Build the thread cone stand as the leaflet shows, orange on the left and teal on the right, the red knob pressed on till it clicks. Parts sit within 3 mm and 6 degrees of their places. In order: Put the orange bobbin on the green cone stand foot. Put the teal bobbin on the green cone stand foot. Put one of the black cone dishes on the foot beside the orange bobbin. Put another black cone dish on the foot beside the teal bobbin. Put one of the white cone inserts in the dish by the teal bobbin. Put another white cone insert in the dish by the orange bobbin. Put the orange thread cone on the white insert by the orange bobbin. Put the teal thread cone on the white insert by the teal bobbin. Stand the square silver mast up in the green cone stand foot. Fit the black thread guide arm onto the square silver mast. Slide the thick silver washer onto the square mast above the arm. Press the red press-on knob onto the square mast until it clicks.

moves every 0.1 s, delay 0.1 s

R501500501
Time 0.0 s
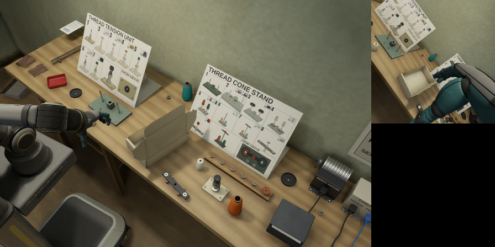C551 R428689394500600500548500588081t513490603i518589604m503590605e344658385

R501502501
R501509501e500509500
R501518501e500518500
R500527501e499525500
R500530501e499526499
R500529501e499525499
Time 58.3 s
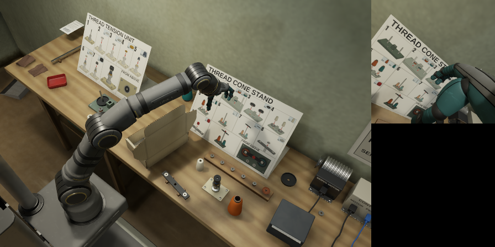C551 R528704437501600500580499560073t512496604i520582605m505582605e440681387

B508432501
B508435500
B507438500
B507441501
B506445501
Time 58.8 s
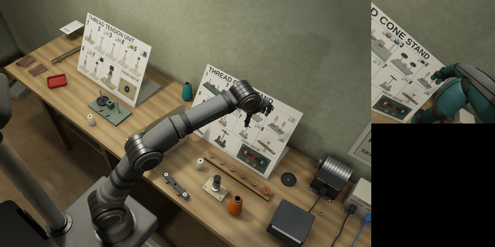C551 R558704420501600500580499561073t512496604i520582605m505582605e470681369

B506450501
B505454500
R499499501 B505459500
B504463500
B504469501
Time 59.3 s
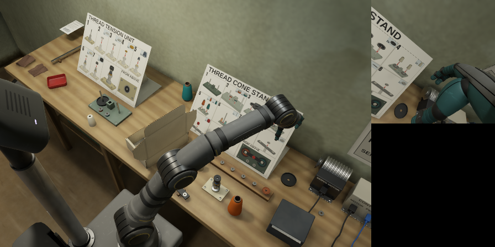C551 R579704406501600500579499561073t512496604i520582605m505582605e492681356

B503474501
B503479500
B502484500
B501490500
hold
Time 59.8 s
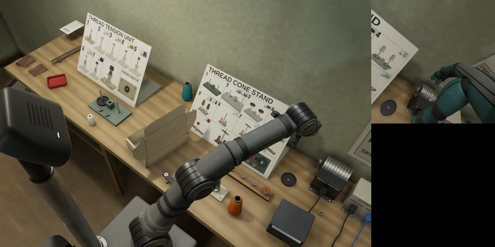C551 R590704400501600500579499561073t512496604i520582605m505582605e503681350

hold
hold
hold
hold
R501509500500498500500
R501520500500495500500
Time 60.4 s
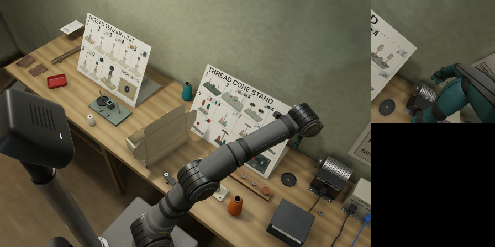C551 R591704400501600500579499561073t512496604i520582605m505582605e504681349

R502534500500492501500
R502545500500490501500
R503554501500488501500
R504560502500488500500
R505562503501489500500
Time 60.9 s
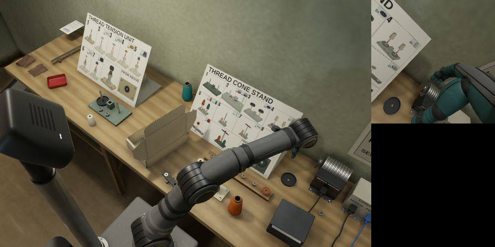C551 R592719400500600499572500570073t512496604i520582605m505582605e504680347

R506564504501492500500
R507563504
R508562506500498501500
R509559506
R509554506
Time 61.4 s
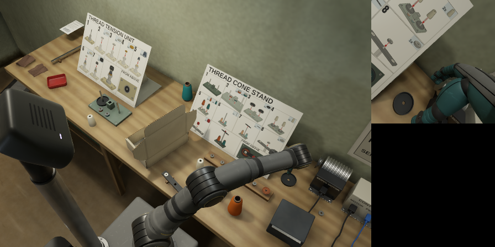C551 R594747402500600500563500577073t512496604i520582605m505582605e511685347

R507544505
R505532504500500499500
R503518502
R501508501
hold
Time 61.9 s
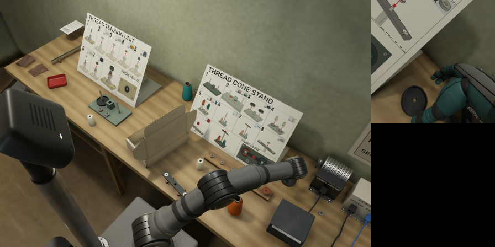C551 R597766404500600500563500578073t512496604i520582605m505582605e517692348

hold
hold
R500503500
R500508500
R500513500
R501516500
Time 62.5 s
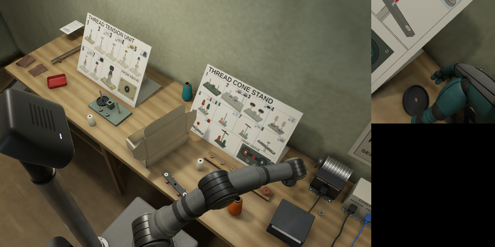C551 R597767404500600500563500578073t512496604i520582605m505582605e518692348

R501516500
R500515500
R500511500
R500508500t500504500i500497500m500497500
R500505500t500506500i500495500m500495500
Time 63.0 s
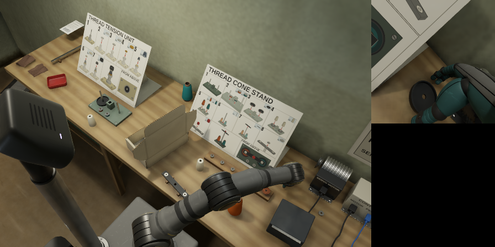C551 R597774404500600500563500578073t512496604i520582605m505582605e520694348

R500503500m500495500
Rt500505500i500495500m500495500
Rt500505500i500495500m500495500
Rt500506500i500495500m500495500
Rt500505500i500495500m500495500
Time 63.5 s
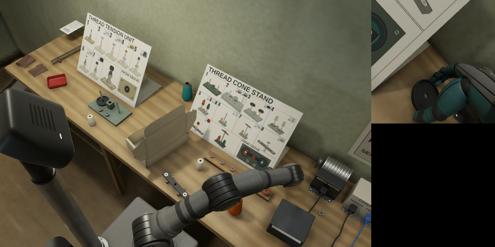C551 R597775404500600500563500578059t512504604i520574605m505576605e520695348

Rt501500500i499500500m500495500
Rt500501500m500499500
Rt500506500i500498500m500499500
Rt500511500i500495500m500497500
Rt500511500m500496500
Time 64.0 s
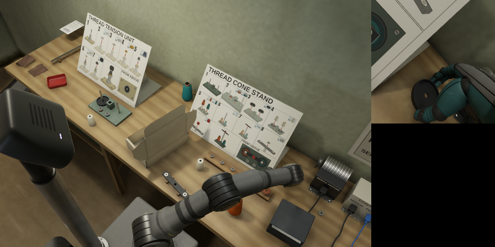C551 R597775404500600500563500578055t513505604i520573605m505573605e520695348

R500499500t500511500i500494500m500495500
R500495500
R499489500
R497478499i499494500m500495499
R494468498499500500500
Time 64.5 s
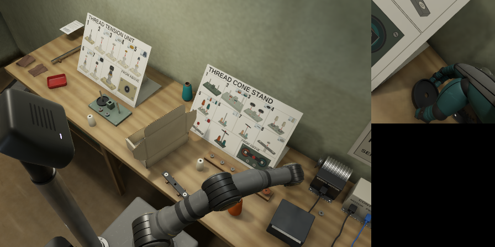C551 R597774404500600500563500578053t512507605i520573605m505573605e520694348

R490457497
R485449496498501501500
R481443495497501501500
R479439494
R479438493497501500500
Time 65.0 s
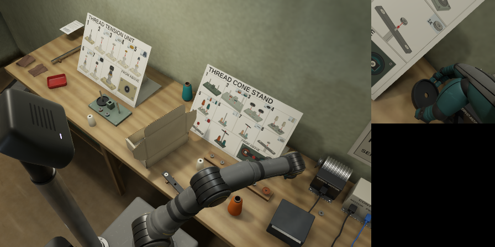C551 R592755402500600498564502577053t512507605i520572605m505572605e511685347

R478438493497501500500
R478438494497501500500
R478438494497501500500
R478438494497501500500
R479438494497501501500t502510500
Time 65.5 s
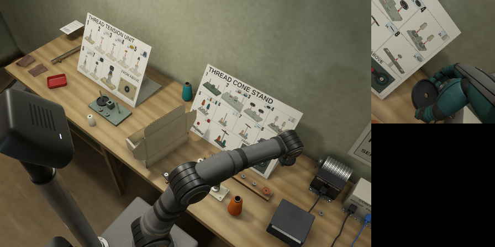C551 R582728399501600494565504576053t512507605i520572605m505572605e498677345

R480441494497501501500
R482446494497501501500
R485456495
R489467497498500500500
R494482498
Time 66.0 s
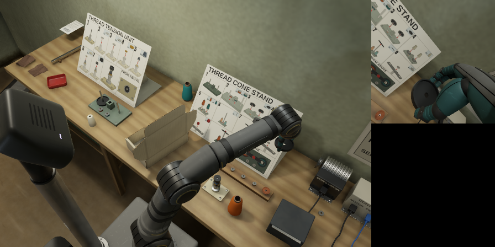C551 R574703396500599490566507575053t513506605i520572605m505572605e492674344

R498492500t500511499
hold
hold
hold
hold
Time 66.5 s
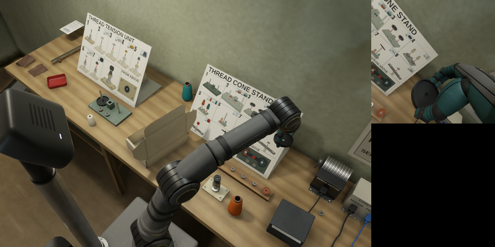C551 R572698396500599489566508575053t513507604i520572605m505572605e492674344

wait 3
R501500500
hold
hold
B500502500
Rt499510500 B500509500
R500500500 B500520499
B499532498
B499542498
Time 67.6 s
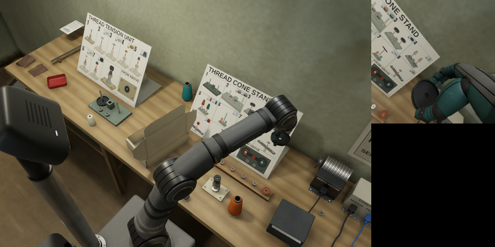C551 R569698398500599489566508575053t512506605i520572605m505572605e489674346

B499551498
B499558498
B499564497
B499568497
B499571497
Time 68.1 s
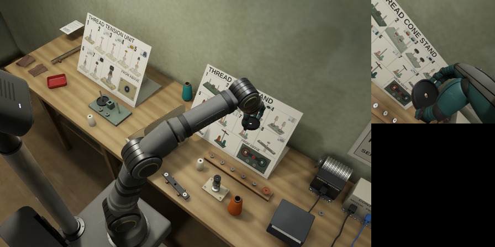C551 R546698414500599489567508574053t512506605i520572605m505572605e468674362

B499571497
B499570497
Rt501511500 B499567497
B498561498
B499554498
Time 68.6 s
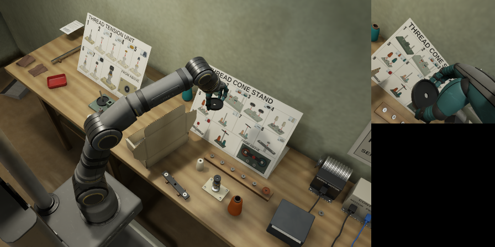C551 R518698435500599489567508573053t512506605i520572605m505572605e439674383

B499546498
B499537498
B499526499
B500515500
hold
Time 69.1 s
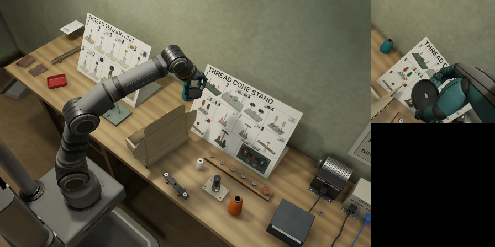C551 R503698446500599489568508573053t512506605i520572605m505572605e422674396

hold
hold
Rt502511499
hold
hold
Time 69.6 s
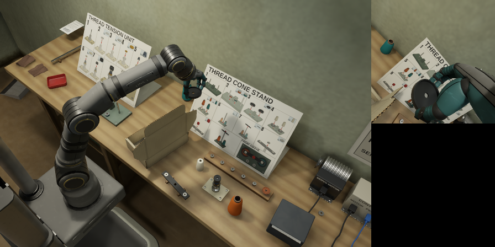C551 R503698447500599489568508573053t513506605i520572605m505572605e421674397

hold
R494503506500501500500
R487506513499502500500
R477511523499503500500
R470514530498503501500
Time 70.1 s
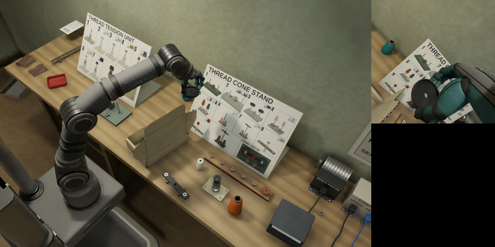C551 R500700449500599488569509572053t513506605i520572605m505572605e419674397

R464517536498504501500
R460519539497505501500
R458520541498505501500
R457521541498505501500
R457521541498504501500
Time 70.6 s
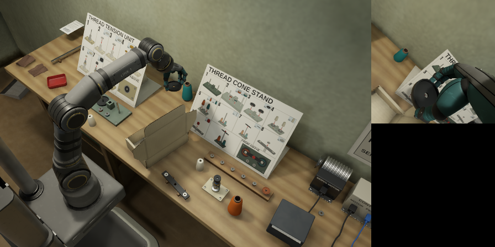C551 R483708465498599485573512567053t513506605i520572605m505572605e412672398

R457521539498504500500
R456523534t500510500
R454525528501501500500
R452529520503498500500
R451531514505495500500
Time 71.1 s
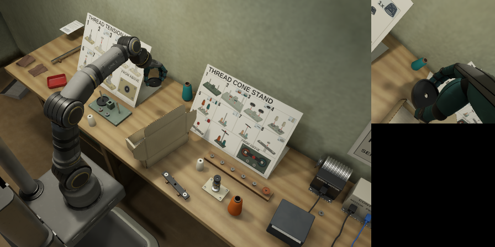C551 R463718480497599484576513563053t513506605i520572605m505572605e409672401

R450533509506494500500
R449534507506493500500
R449535507506493500500
R449535507506493499500
R451534506506493500500
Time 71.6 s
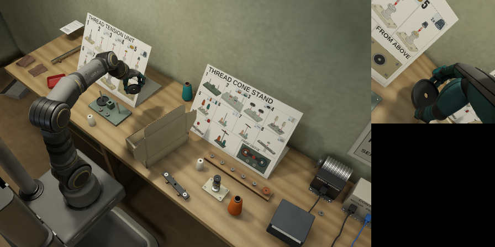C551 R440733485499600492570506571053t513506605i520572605m505572605e401670395

R454533505506494500500
R461531505505495500500
R470528504504496500500
R481522503502497500500
R491515501
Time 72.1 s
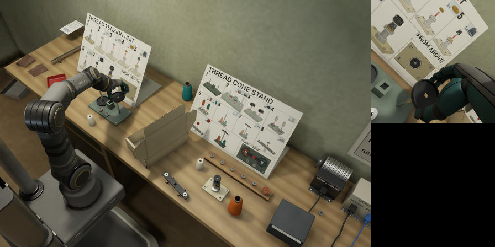C551 R422747487501600500564500577053t513506605i520572605m505572605e398670393

R496508501
hold
hold
Rt499511499m501496500
hold
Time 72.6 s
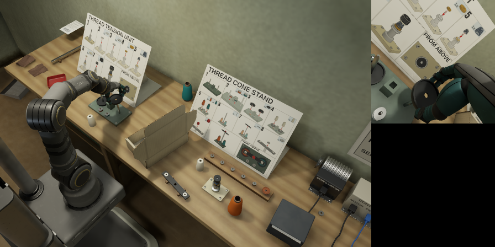C551 R420750487500600500563500578053t513506605i520572605m505572605e399670394

R502500499
R502501499501500500500
R502503499
R502504499t502510500
R502504499501500500500
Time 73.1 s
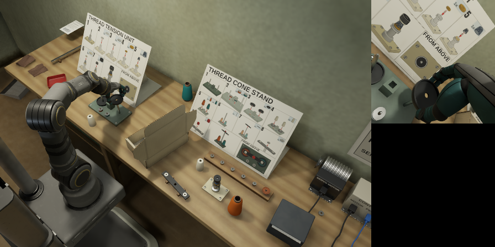C551 R420751487501600501563499577053t511507604i520572605m506573605e399670394

R502505499
R501505499
R501507500
R501507500
R501510500
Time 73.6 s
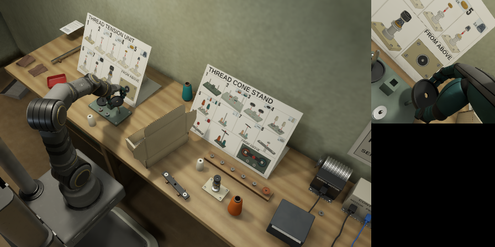C551 R421753487501600502563498578053t512506605i520572605m506573605e399670395

R501512500
R501516500
R501520500
R501523500
R501525500
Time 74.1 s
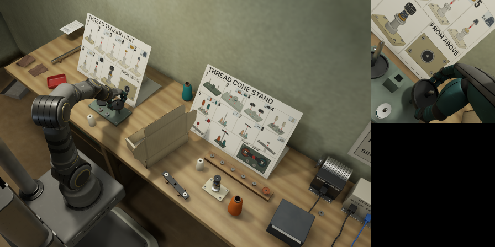C551 R421760487501600502563498577053t513506605i520572605m506572605e401671398

R501523500
R501520500
R501516500
R501513500
R501510500
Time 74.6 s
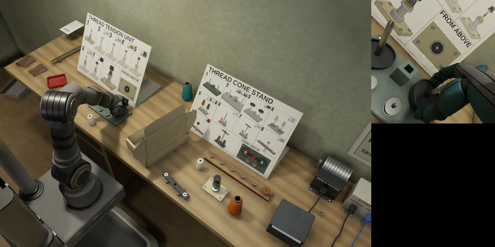C551 R421769487501600502563498577053t513506605i520572605m506572605e405672404

R501508500
hold
hold
hold
Rt501508500i499496500m499497500
R501500499t500503500i500499500m500499500
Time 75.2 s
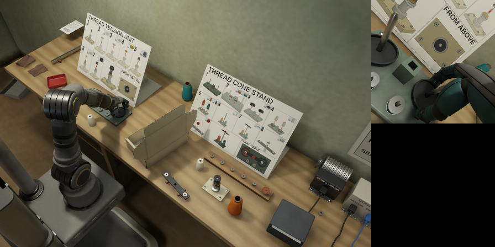C551 R421772487501600502563498578053t513506605i520572605m506572605e406673406

Rt500499500i500501500m500501500
R501499500t500499500i500501500
R501493500t500498500i500502500m500502500
R501486500t500502500i500499500m499499500
R501473500500501499500t500507500i500497500m499497500
R500461500499502499500t500511500i500495500m499494499
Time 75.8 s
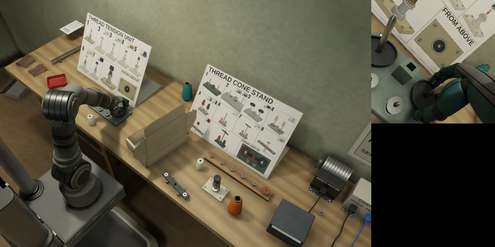C551 R421770487501600502563498577057t513504605i520574605m506574605e405672405

R499450500499503499500t500510500i500495500m500495499
R498443499498503498500t500502500m500496500
R498439499497503498500t500501500m500499501
R497437499497503498500t500505499i500497500m500497500
R497437499497504498500t500501500i500499500m500499500
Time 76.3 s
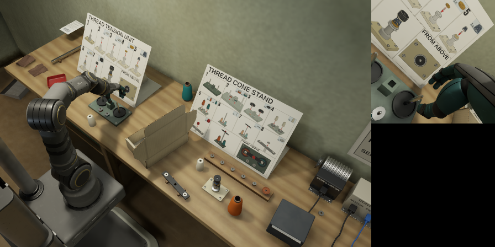C551 R420749487503600500566498575042t513514605i520568605m505568605e398670394

R498437499497504497500t500498500i500498500m500499500
R498437499497504497500i500499500
R499437499498504497500
R498440499498504498500
R496445499498504498500
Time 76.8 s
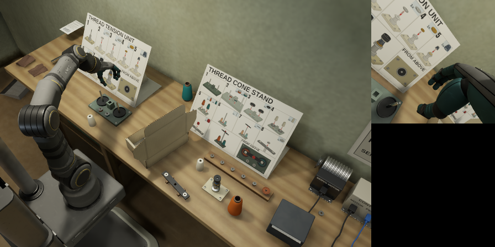C551 R419720486507600496570498571040t513513604i520566605m505566605e395670389

R492461498498505499500
R487480497500507500500
R482506495501507501500
R477526493502507502500
R475543490502505503500
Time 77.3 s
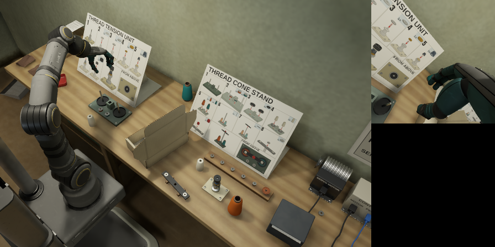C551 R414706485508600494576498565040t513513604i520566605m505566605e396670391

R475551489502504504500
R476555487502503503500
R477556487502502503500
R477556486502501502500
R478556487502501503500
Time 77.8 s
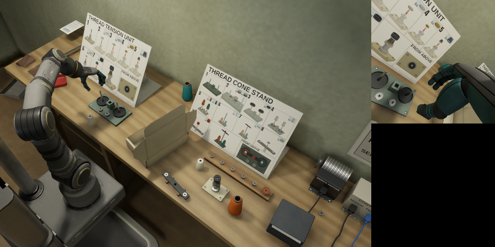C551 R403728480503600497580499560040t513513604i520566605m505566605e393670386

R479553487502501503500
R481549488
R484539491501500502500
R488530493501500502500
R494517496
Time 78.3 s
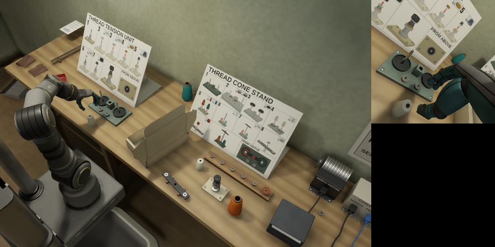C551 R393750474500600499581500559040t513513604i520566605m505566605e393670389

hold
hold
hold
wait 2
R501505500
R500510500
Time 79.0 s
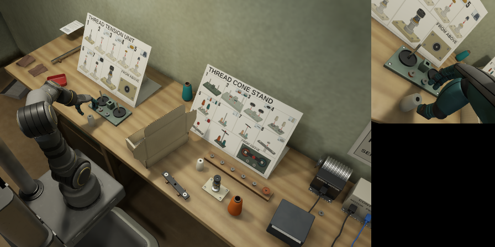C551 R391755473499600500581501559040t513513604i520566605m505566605e394670390

R500517500
R501521500500500499500
R501523500
R501521500
R500515500
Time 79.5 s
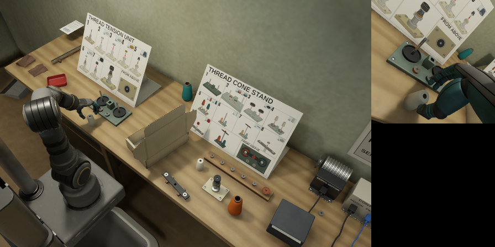C551 R391762473500600500581500559040t513513604i520566605m505566605e396670396

R501510500t500503500i500497500m500497500
R501506500t500505500i500495500m500495500
Ri500495500m500495500
Rt500504500i500495500m500495500
R501500500t500504500i500495500m500495500
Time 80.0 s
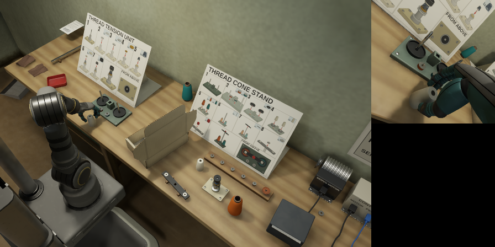C551 R391767474500600500581500559032t513517604i520561605m505562605e398671401

Rt500504500i500495500m500495500
Rt500504500i500494500m500495500
Rt500504500i500494500m500495500
Rt500502499i500499499m500499499
Rt500507499i499498499m500498499
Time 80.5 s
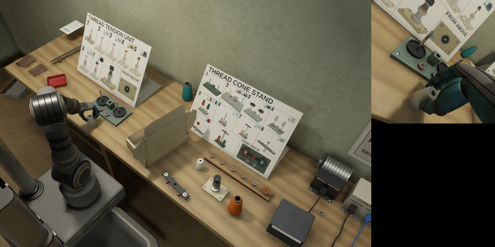C551 R391767474500600500581500559023t513520605i520555606m505556606e398671401

R501499499t501511497i499497498m500497498
R501495499t501512497i499495498m500496498
R502489500i499494498m500494498
R505480502
R511473504i499494499
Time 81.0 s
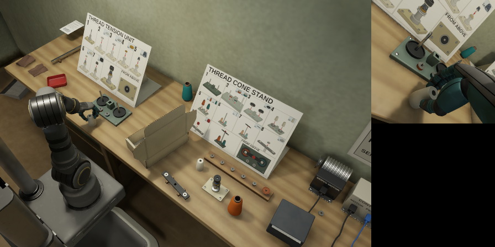C551 R391766473500600500581500559021t513522604i520555605m505556605e398671399

R519464507
R527458511
R534455514
R539457517
R543465519
